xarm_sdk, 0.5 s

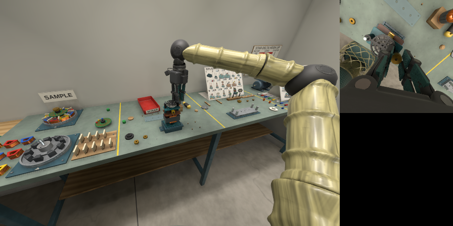R 682 -223 205, 0 0 -100, 38 -92 0, 23. Base. Head -15 33. Camera 136 -25 477, 81 -22 -54, -27 -96 0
arm.set_servo_cartesian([682.3, -223.3, 204.6, 179.9, -0.1, 22.4])
arm.set_gripper_position(172)
base.move(0.0, 0.0, 0.0)
head.move(-15.5, 33.0)

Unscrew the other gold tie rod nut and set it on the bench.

arm.set_servo_cartesian([682.5, -222.1, 203.6, 179.9, -0.1, -16.7])
arm.set_gripper_position(279)
base.move(0.1, 0.0, 0.0)
head.move(-15.6, 33.0)
